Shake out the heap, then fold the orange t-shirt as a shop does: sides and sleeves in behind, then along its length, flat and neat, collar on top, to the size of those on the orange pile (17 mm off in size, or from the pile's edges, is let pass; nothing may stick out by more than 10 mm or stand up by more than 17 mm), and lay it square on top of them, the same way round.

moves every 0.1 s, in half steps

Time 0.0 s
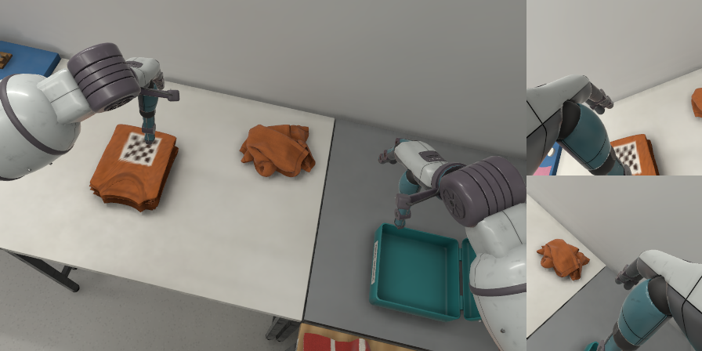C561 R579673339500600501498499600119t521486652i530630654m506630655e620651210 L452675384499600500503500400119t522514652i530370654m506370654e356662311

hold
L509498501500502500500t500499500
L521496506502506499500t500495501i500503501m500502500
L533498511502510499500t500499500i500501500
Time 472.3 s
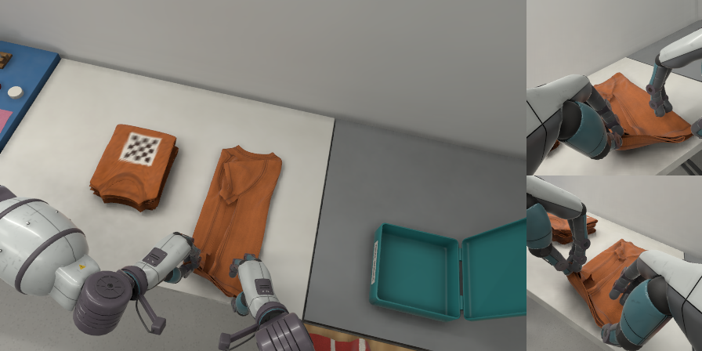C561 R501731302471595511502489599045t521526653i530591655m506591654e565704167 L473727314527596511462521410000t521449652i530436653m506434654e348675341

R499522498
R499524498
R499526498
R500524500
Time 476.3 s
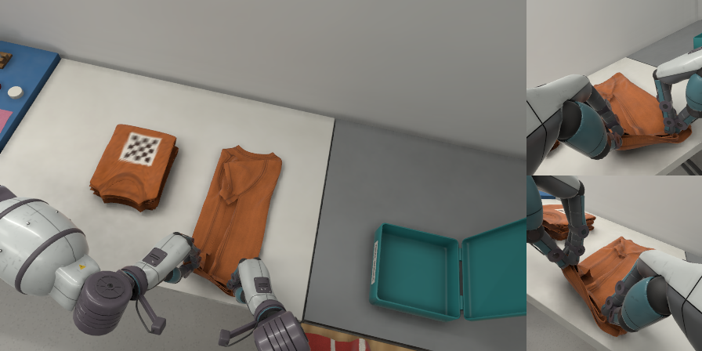C561 R501738306471594515503486599000t520553653i534554652m506560654e565704168 L473727314527596511462521410000t521449652i530436653m506434654e348675341

R504482505497498499500i494491496
R504476507
R506472506i495489495
R506472506498500501500t506524490i499485493
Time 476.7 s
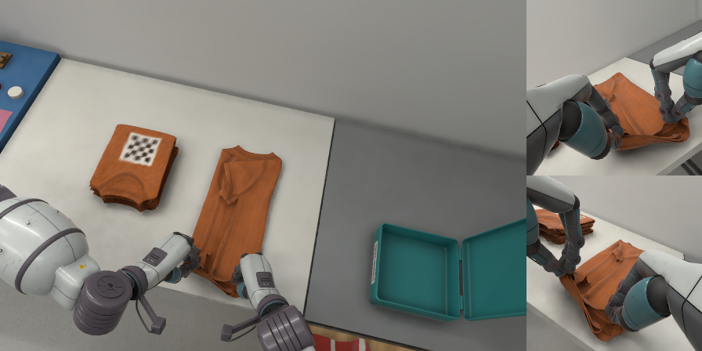C561 R503733307471595513502487599000t516554652i528558653m505561655e567702170 L473727314527596511462521410000t521449652i530436653m506434654e348675341

R506474506
R504476505498500501500i501485493
R503482503
Rm502489494
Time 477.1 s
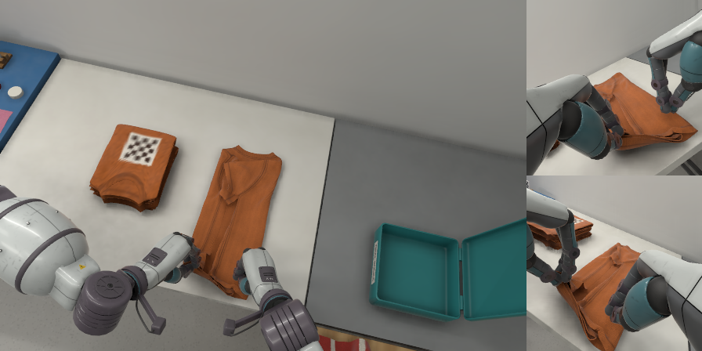C561 R503728308471595512502488599000t516554652i528558653m505563656e568700172 L473727314527596511462521410000t521449652i530436653m506434654e348675341

Rt506498501i502506501m501501499
R500500500i501506501
hold
Rt505507498i500497498m500496497
Rt505506498i500497499m500496498
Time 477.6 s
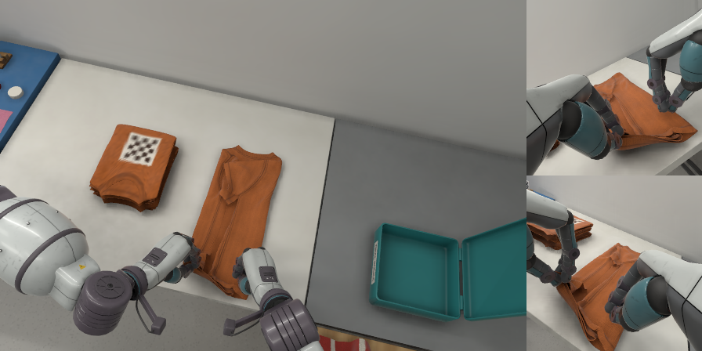C561 R503728308471595512502488599000t517555652i530562654m506565655e568700172 L473727314527596511462521410000t521449652i530436653m506434654e348675341

Rt504502499i500499500m500498499
Rt503498500i501502501m500499499
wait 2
Rt503498500i500503501m500501500
R500500500497500499500t502496501i500504501
R499502498497500497500t501491501i501508501m500505500
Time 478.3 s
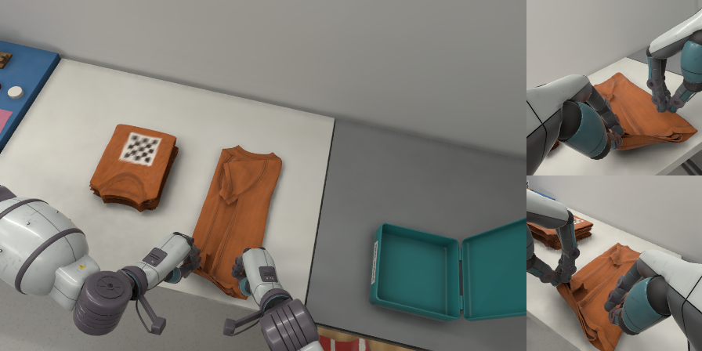C561 R503728308471595511502489599000t519552651i531565655m505566655e568700173 L473727314527596511462521410000t521449652i530436653m506434654e348675341

R497502499499500496500t501491501i501508500m500506500
R497502499499500496500i500505500
R497502499497500497500i499503500
R497502497497500497500t501496500i499503500m500504500
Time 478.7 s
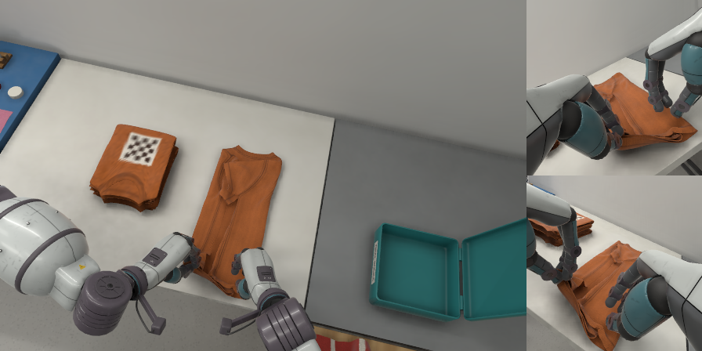C561 R503729307474596510502490599008t520544652i531572655m505572655e568698174 L473727314527596511462521410000t521449652i530436653m506434654e348675341

R497502497499502496500t501497501i499503500
R497502499498502494500t501496501i499504500m501504500
R497502499
R497502497497500497500t501497500i500503500m500504500
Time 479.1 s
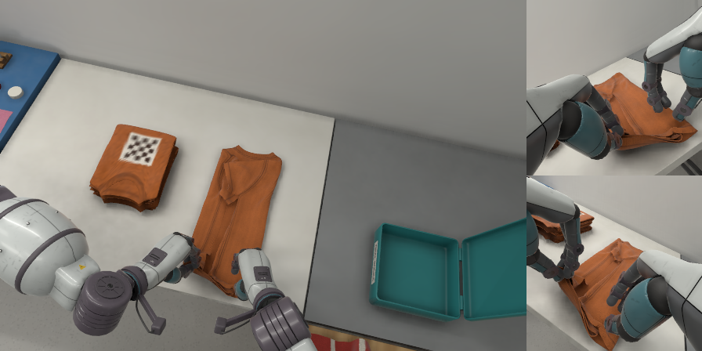C561 R503729307477597509503491600016t520540653i530576655m506576655e569697175 L473727314527596511462521410000t521449652i530436653m506434654e348675341

R497502497497500497500i500502500m500502500
R497502499498500494500t501498500i500502500m500502500
R499504498
R499506496497500497500t500497500i500503500m500503500
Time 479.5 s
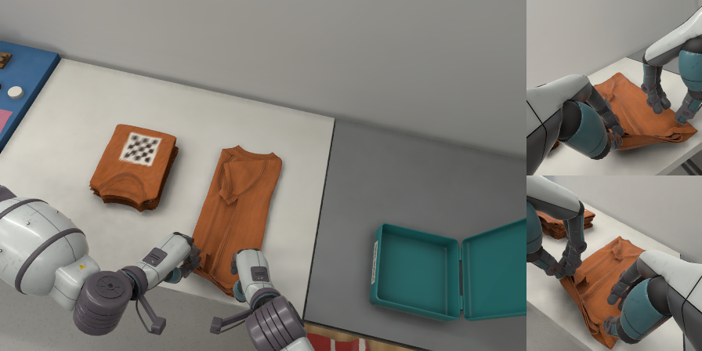C561 R502730306480598508502493600021t521537653i530579655m506579655e570696176 L473727314527596511462521410000t521449652i530436653m506434654e348675341

R499506496
R497504499t500497500m500503500
R497504499499502498500t500495500i500505500m500505500
R499508498t500492500i500508500m500508500
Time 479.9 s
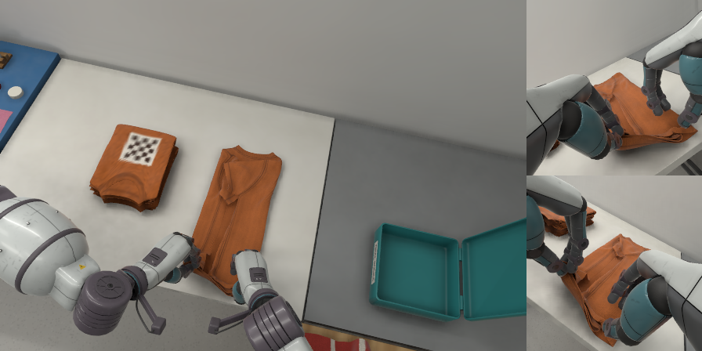C561 R502731306481598506503494600027t521534653i530581655m506582655e570695177 L473727314527596511462521410000t521449652i530436653m506434654e348675341

R499512498500500500500t500490500i500510500m500510500
R499516498t500489500i500511500m500511500e499496496
R499522498t500489500i500511500m500511500
R499526498t500492500
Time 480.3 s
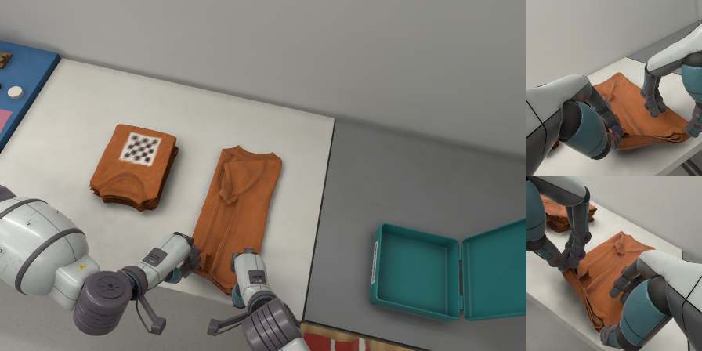C561 R502735305481598506503494600054t521521653i530596655m506596655e570694176 L473727314527596511462521410000t521449652i530436653m506434654e348675341

R500524500
R500522500
R502516499t500501500i499498500m500498500
R500510500
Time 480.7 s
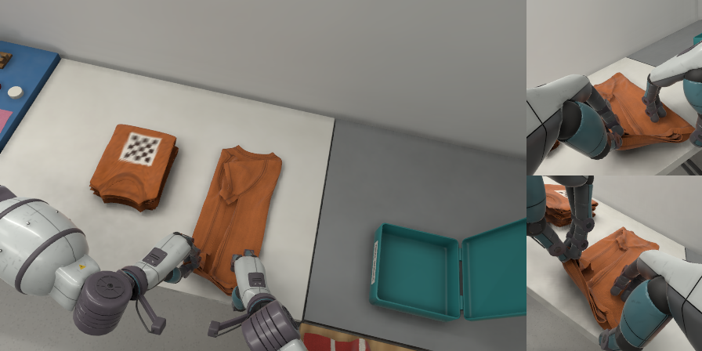C561 R502739305481598506503494600062t521517653i530599655m506599655e570695176 L473727314527596511462521410000t521449652i530436653m506434654e348675341

R499504503i500499500m500499500
R499502504t500503500i500497500m500497500
R502500506502500499500t500503500m500499500
R502500506t501510499i500493499m500497499
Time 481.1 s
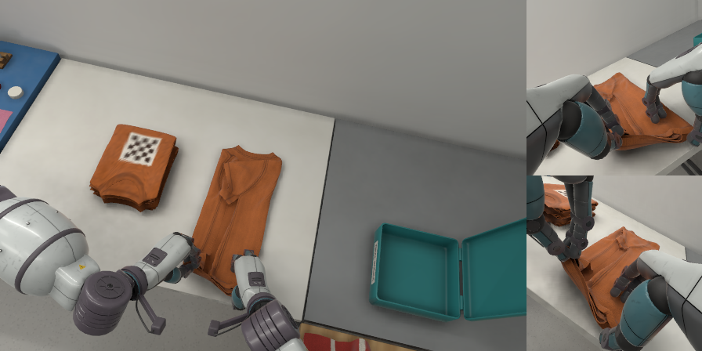C561 R502740306481598507503494600056t521520653i530596655m506596655e570695176 L473727314527596511462521410000t521449652i530436653m506434654e348675341

R500500506t500502500i500497500m500497500
R500500506t500503500i500496500m500495500
R499500504502500499500t500501500
R499500504t500503500i500495500m500495500
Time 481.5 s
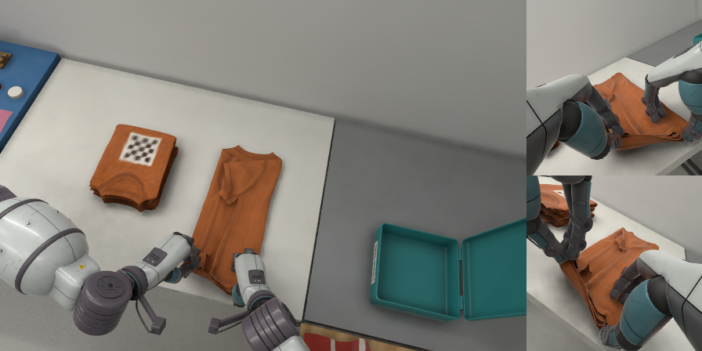C561 R502740308482598508503493600047t522524653i530591655m506592654e570694177 L473727314527596511462521410000t521449652i530436653m506434654e348675341

R499500504t500504500m500496500
R500500506503500501500i500495500m500495500
R500502506t500504500m500496500
R501502504502502499500i500496500m500495500
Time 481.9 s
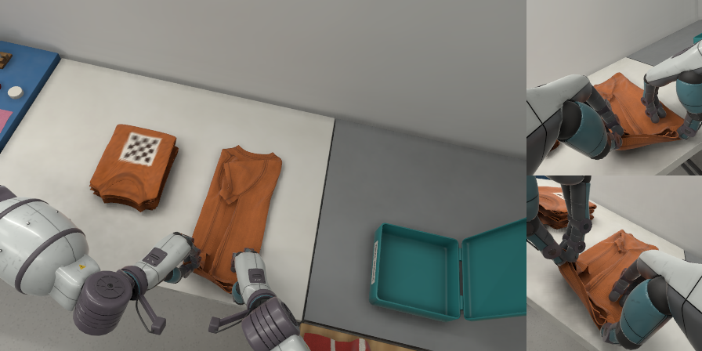C561 R502740309481598509503491600038t522528653i530586655m506586654e570693178 L473727314527596511462521410000t521449652i530436653m506434654e348675341

R501500504502502499500t500504500i500497500
R499500504t500504500i500496500m500495500
R499500504503500501500t500504500i500496500
R499500504504500501500t499504500i500495500m500495500
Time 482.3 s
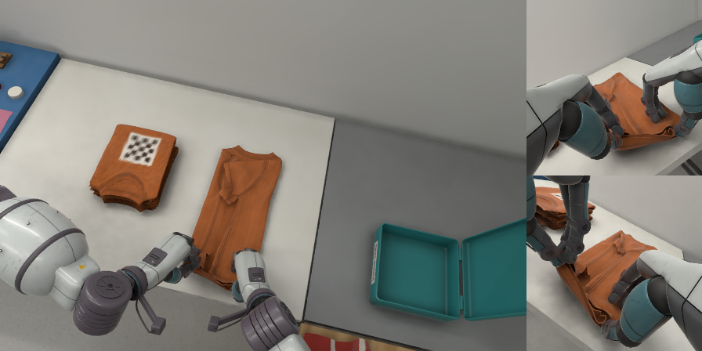C561 R502740310481598510504490599029t522532653i530581655m506581654e570693178 L473727314527596511462521410000t521449652i530436653m506434654e348675341

R501500504t499504500
R502502506504500499500t500504500i500496500m500496500
R500502506504502499500t500504500i500497500m500497500
Rt500504500i500496500m500496500
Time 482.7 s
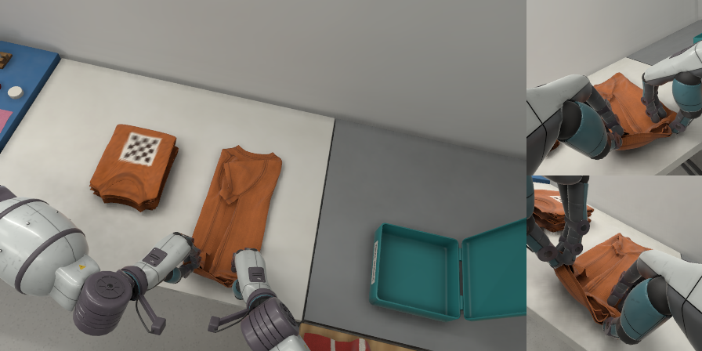C561 R502740311482597513504487599019t521537653i530576655m506576654e570693178 L473727314527596511462521410000t521449652i530436653m506434654e348675341

R501502502503500501500t500504500
Rt500505500i500497500m500497500
R500500500t500505500i500496500m500496500
Rt500505500
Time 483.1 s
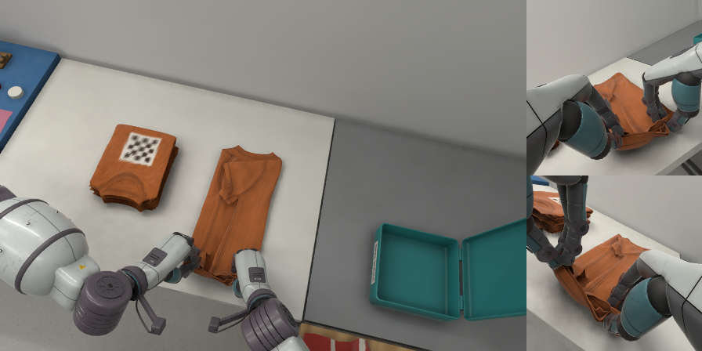C561 R502740311481597514504486599012t522541653i530573655m506574655e570694178 L473727314527596511462521410000t521449652i530436653m506434654e348675341

Rt500507498i500494498m500497499
Rt501515495i500489496m500494498
Rt502522492i500484494m500492497
Rt502523491i499483493m501491496
hold
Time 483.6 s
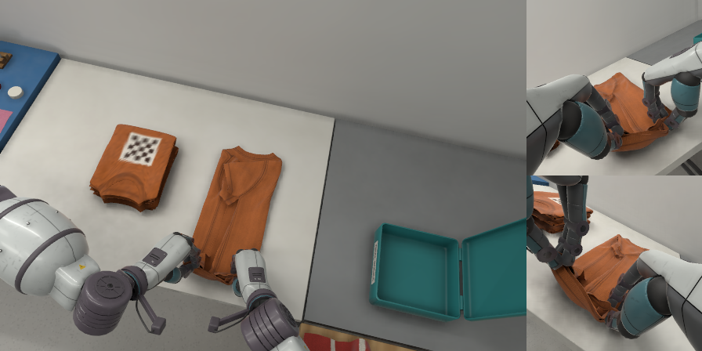C561 R502740311481597514504486599003t522546652i530569654m506570654e570694178 L473727314527596511462521410000t521449652i530436653m506434654e348675341

Rt502523491
hold
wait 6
R501494502497500499500
R501488504
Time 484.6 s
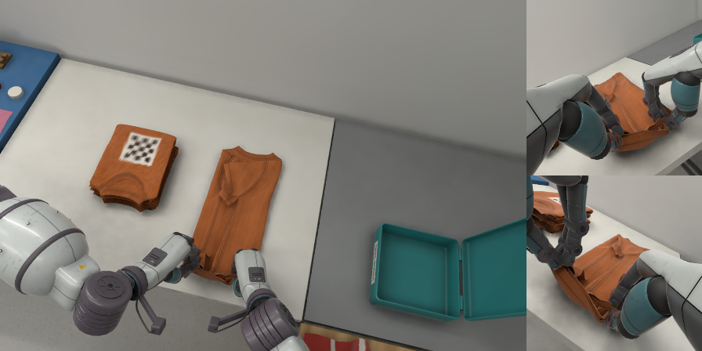C561 R502740311481597514504486599003t522546652i529569654m506570654e570693178 L473727314527596511462521410000t521449652i530436653m506434654e348675341

R502482506496500499500
R504478505494498500500
R504476507
R504476507496500501500
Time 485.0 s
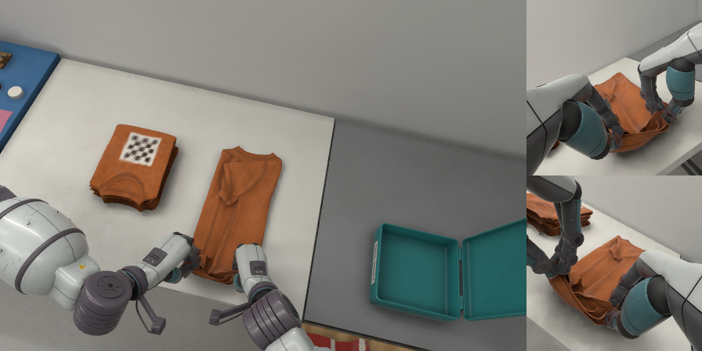C561 R503735312481598511503490599003t522546652i529569654m506570654e571690181 L473727314527596511462521410000t521449652i530436653m506434654e348675341

R504478505494500500500
R502480506494498500500
R501488504
hold
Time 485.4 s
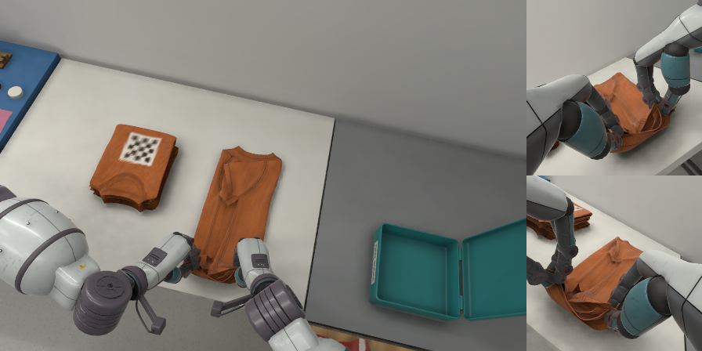C561 R503731313481598507503493600003t522546652i529569654m506570654e572687184 L473727314527596511462521410000t521449652i530436653m506434654e348675341

hold
hold
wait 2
R502486506 L502486506497500503500
R504472511 L504472513491502505500
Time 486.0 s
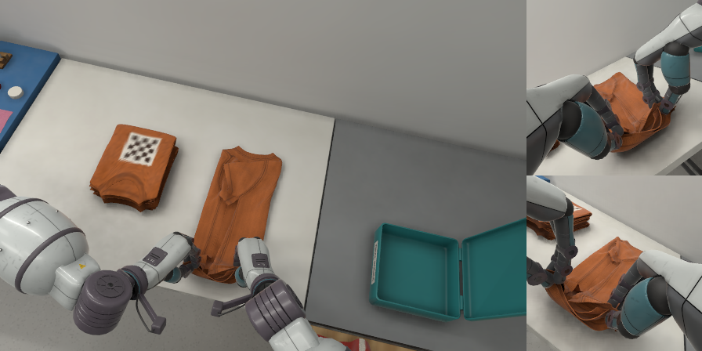C561 R503730314481598507503493600003t522546652i529569654m506570654e572687184 L473726314526596510462520410000t521449652i530436653m506434654e348674341

R505462517498500501500 L504462520489502505500t502489497i499504499m500503499
R504458520 L503460522490502507500t502491497e489470499
R504456520497500499500 L505456524489504505500e491466497
R507460521497500499500 L508456525491504505500t502490497e489468497
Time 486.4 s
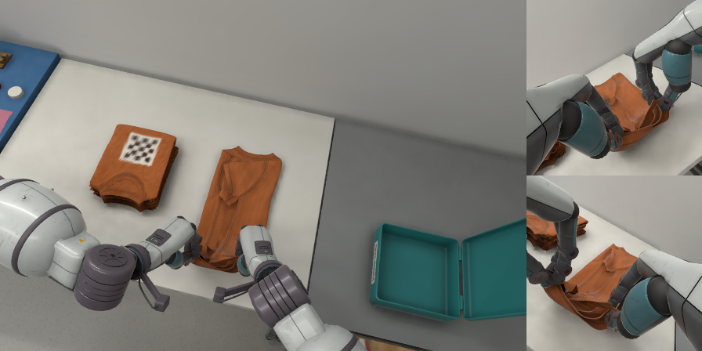C561 R504721318481598506503495600003t522546652i529569654m506570654e573681189 L474718319522598502460511409000t521449653i529436654m506434654e346668340

R506462527496498499500 L507458529493502504500
R506464532 L507458536494500502500
R507466536496500501500 L509460543494500502500
R510468539494500502500 L510462547494502502500i500505498
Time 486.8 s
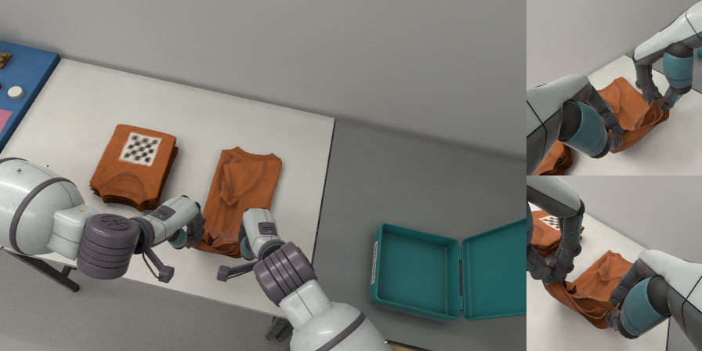C561 R506713324481598503502498600003t522546652i529569654m506570654e574671197 L476709326519598497459505409000t521449653i529436654m506434654e345663340

R510472539494500500500 L511466549496502501500e493482498
R508476539496500499500 L511472549496500501500
R508482539496498499500 L511478549496500501500
R511486541496498499500e494466542 L511484549
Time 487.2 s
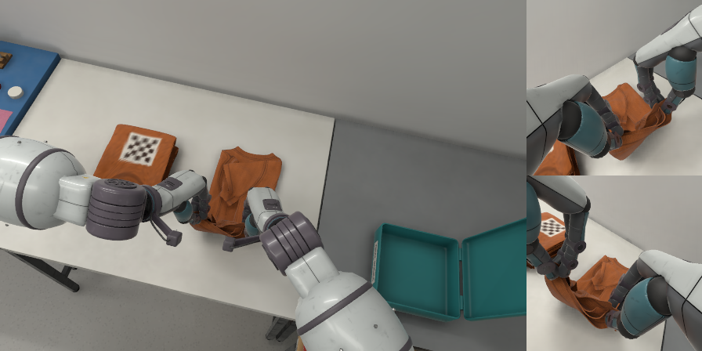C561 R507708332481598498501502600003t522546652i529569654m506570654e573660206 L478702336518598493458501409000t521449653i530436654m506434654e344661340

R511490543496500499500 L512488551496502501500
R511492543496500501500 L512488551496502501500
R511490543498500501500 L511490549496500501500e510492499
R510492539497500499500 L510492547498500501500
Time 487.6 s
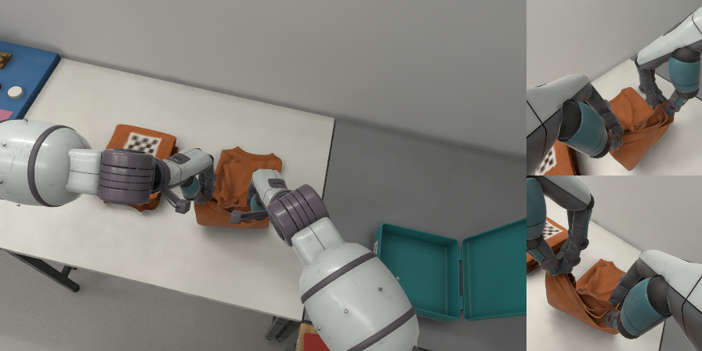C561 R510706342481598495501505600003t522546652i529569654m506570654e572653214 L481700347516598490457498410000t521449653i530436654m506434654e346661340

R506492534497500499500 L510492539498500501500t502488496m500504498
R504496528498500501500 L508494533498500501500t502486495i500507497m500505498
R503498516498500501500 L504496520t502490496i500505498m500504498
hold
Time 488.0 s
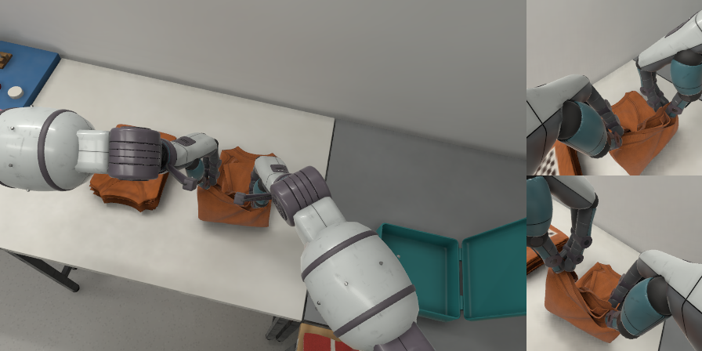C561 R511705348481598493501507600003t522546653i529569654m506570654e570649220 L482699354515598488457496410000t521449653i530436653m506434654e348661340

Lm500503499
Lt502490497
hold
hold
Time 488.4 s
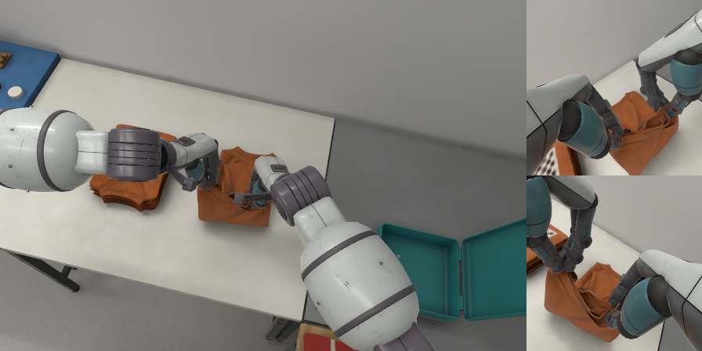C561 R511705347481598493501507600003t522546653i529569654m506570654e570649220 L482698354516598488457496410000t521449653i530436653m505434654e347661340

hold
R502500499
hold
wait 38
R501500502 L501500502
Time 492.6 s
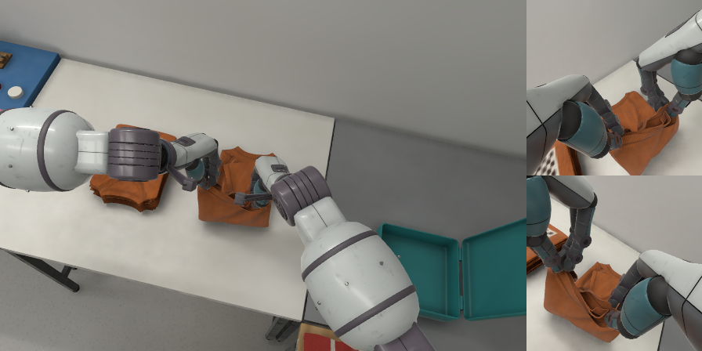C561 R511705347481598493501507600003t522546653i529569654m506570654e570649220 L482699354516598488457496410000t521449653i530436653m505434654e347661340

R503502510 L504496511
R503502518498498501500 L507492521498500501500
R505504524496498499500 L510492531496500501500
R506504527 L509492535
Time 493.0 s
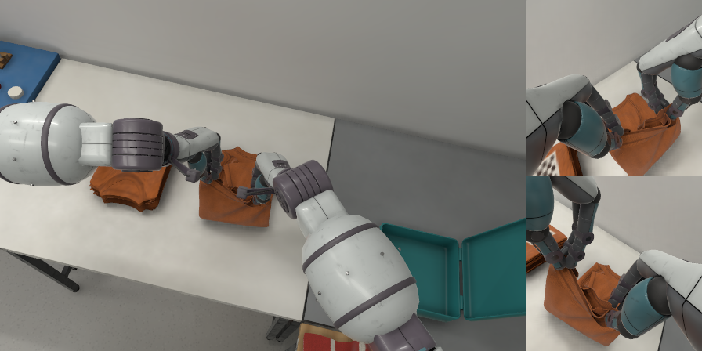C561 R512705350481598491500509600003t522546653i529569654m506570654e569647224 L483697358515598487457495410000t521449653i530436653m505434654e349661340

R506504527498500501500 L509492537498500501500e510494499
R506504527498500501500 L511494534498502501500e516492499
R507508529497500499500 L511500536498502501500
R507512529497500499500 L511510541498500501500
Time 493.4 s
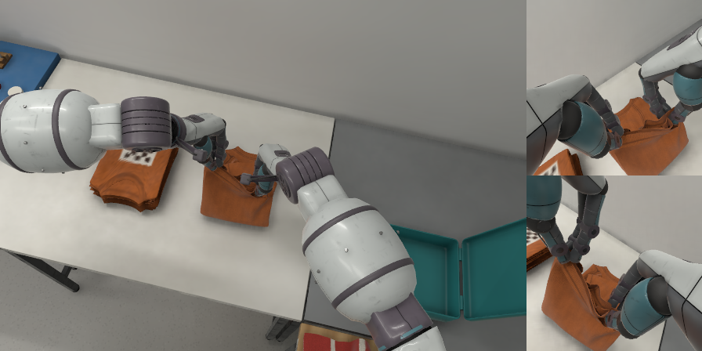C561 R513706356481598490500510599003t522546653i529569654m506570654e567644230 L485696365514598485456493410000t521449653i530436653m505434654e353660340

R508514533496500499500 L512516545496500501500
R506518534 L512522545
R506518534498498501500 L513524542498500501500
R508518531498498501500 L512526540498500501500t502489496m501504498
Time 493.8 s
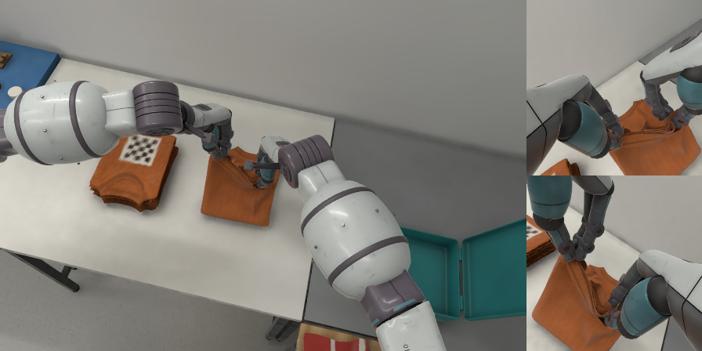C561 R515710364481597486499514599003t522546653i529569654m506570654e564642237 L488700375513598482456490411000t521449653i530436653m505434654e357664340

R508514527497500499500 L511522536498500501500t502490497m501503499e521506500
R505514522497500499500 L509518529498500501500
L503508516t502487496i499506498m500504498
R501502502 L499502504t502489496i499505498
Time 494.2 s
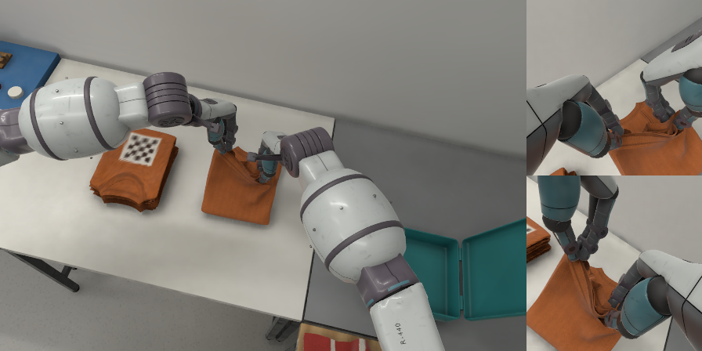C561 R516713368481597485499515599003t522546653i529569654m506570654e563641242 L490705381512597480456487411000t521449653i530436654m506434654e361666340

Lm500504498
hold
hold
R501500502
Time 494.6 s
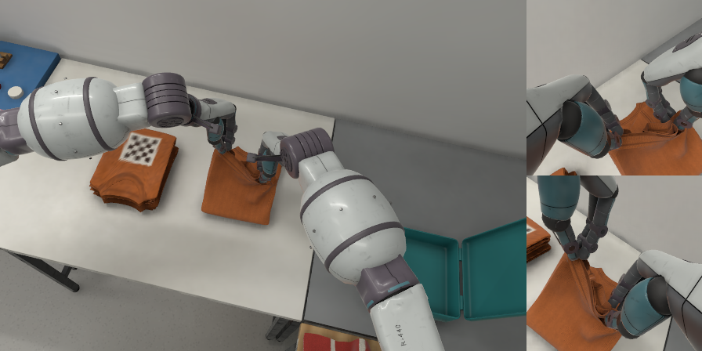C561 R516713368481597485499515599003t522546653i529569654m506570654e563641242 L490704381512597481456488411000t521449653i529436654m506434654e361665340

hold
R501498502498500501500
hold
hold
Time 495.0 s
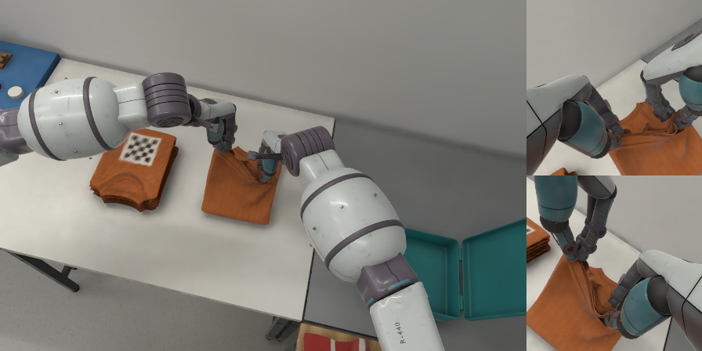C561 R516712368481597484499516599003t522546653i529569654m506570654e562641243 L490704381512597481456488411000t521449653i529436654m506434654e361665340

hold
hold
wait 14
R500508508 L503510510499500503500
R503516516498500501500 L507522521
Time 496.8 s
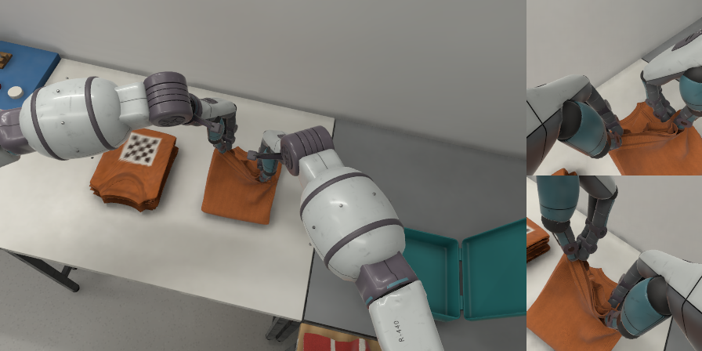C561 R516713369481597484499516599003t522546653i529569654m506570654e562641243 L490705382512597480456487411000t521449653i529436654m506434654e361666340

R505524522496500501500 L508532527498502501500
R508524525496500499500 L508534531498500501500
R505526524496498499500 L508536531496500501500
R505524524 L507536529
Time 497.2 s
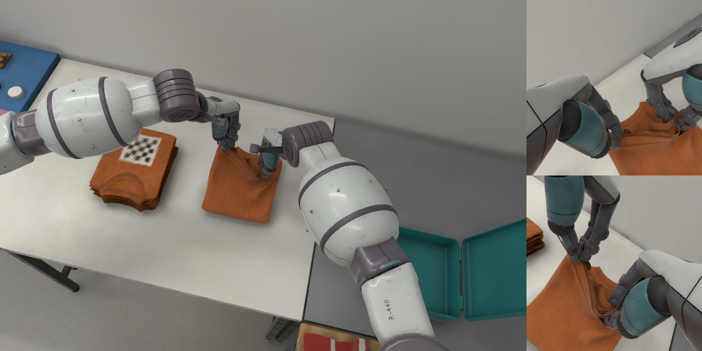C561 R517719374481596481498519598003t522546653i529569654m506570654e560642250 L492713389511597477455484412000t521449653i529436654m506434654e366670340

R505526522498500501500 L508536525498500501500
R504524520 L507534523498500501500
R505526517497500499500 L504534520498500501500e516510499
R504526513 L502536518499502503500
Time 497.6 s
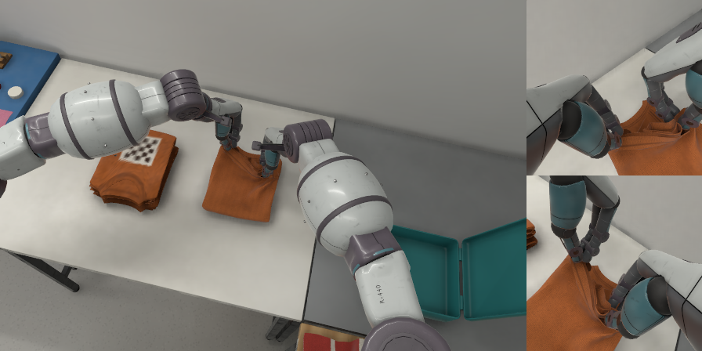C561 R518724378481596479498521598003t522546653i529569654m506570654e558644255 L493720393510597476455482412000t521449653i529436654m506434654e370674339

R502524512 L500536515497502503500
R502526512e498516513 L500538515496500501500
R504524511500500500500 L500536515498500501500
R503524510498500501500 L498534513498500501500
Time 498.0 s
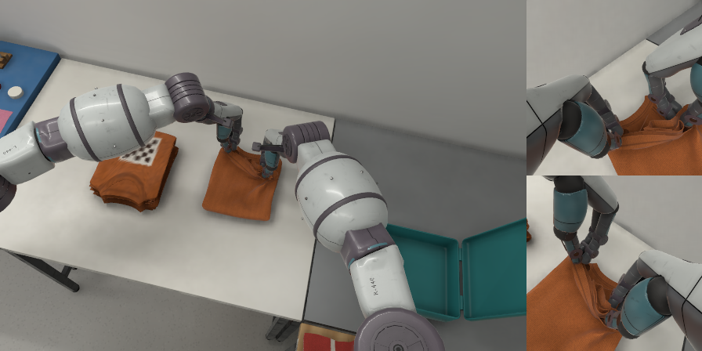C561 R519729381481596479498521598003t522546653i529569654m506570654e557646258 L493728396508596473455480413000t521449653i529436654m506434654e373678339

R502518508 L499528509498500501500
R500514506 L498522507498500501500
R501508504 L499512504
hold
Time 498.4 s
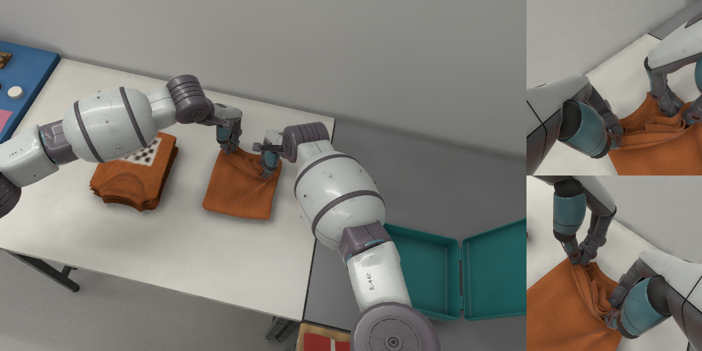C561 R519733382481596478498522598003t522546653i529569654m506570654e556648260 L493733398508596472455478414000t521449653i529436654m506434654e374681338

hold
hold
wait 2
R499500498
hold
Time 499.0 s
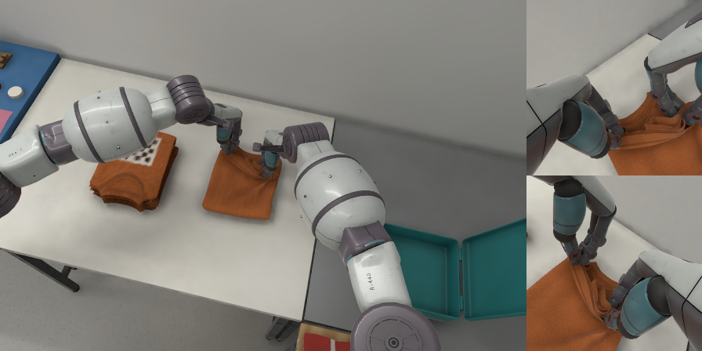C561 R519733382481596478498522598003t522546653i529569654m506570654e556648260 L493733398508596472455478413000t521449653i529436654m506434654e374681338

hold
hold
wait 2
R498492494 L500488494
R496482489 L498472488502500499500
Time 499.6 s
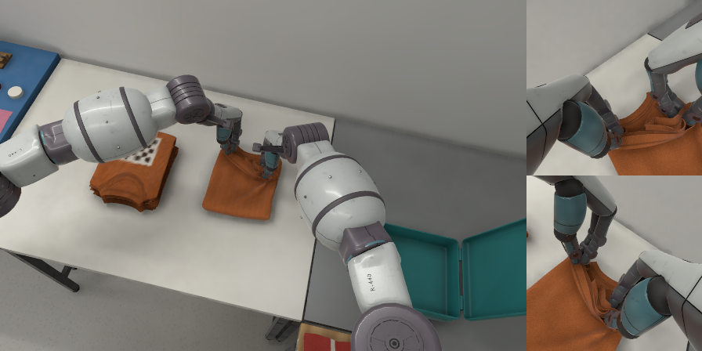C561 R519732382481596478498522598003t522546653i529569654m506570654e557647260 L493732398508596472455478413000t521449653i529436654m506434654e373681338

R498474486 L497462482504500499500e485474505
R497470484502500499500 L496460480504500499500
R497468482 L498458480504498499500
R494472481 L498456480504498499500
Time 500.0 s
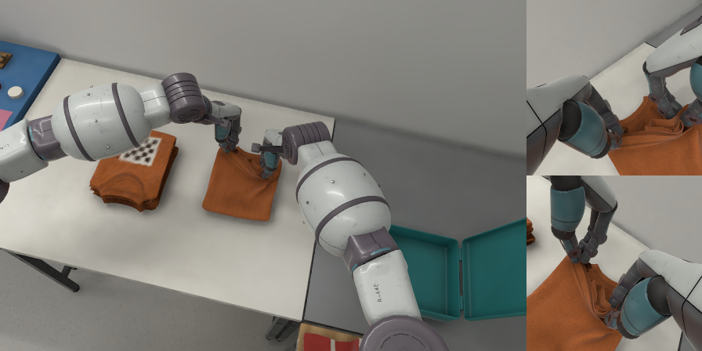C561 R518727379481596479498521598003t522546653i529569654m506570654e558645255 L492724394509596475455481413000t521449653i529436654m506434654e370676339

R497472482503500501500 L497458478504500499500
R496474480 L495462476503500497500
R495476476502500499500 L494464473e475478501
R492476473502500499500 L494464466502500499500
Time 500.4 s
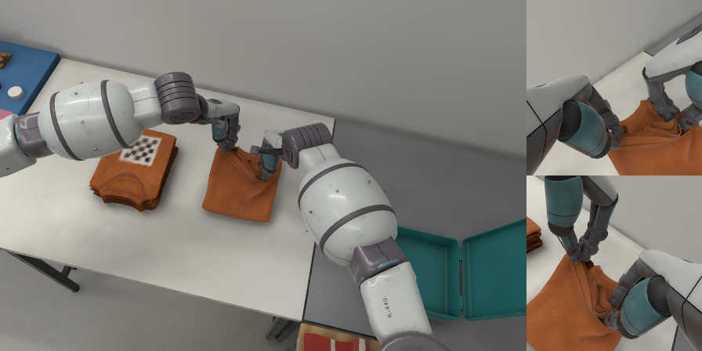C561 R517720374481596481498519598003t522546653i529569654m506570654e560643250 L491714389511597478455485412000t521449653i529436654m506434654e365671340

R492476469503500501500 L492466461504500499500
R493478464504500501500 L489468457504500499500
R491478463504500501500 L488468455504498499500
R491478465504502501500 L490468453504498499500t502487495i500507497m500505498
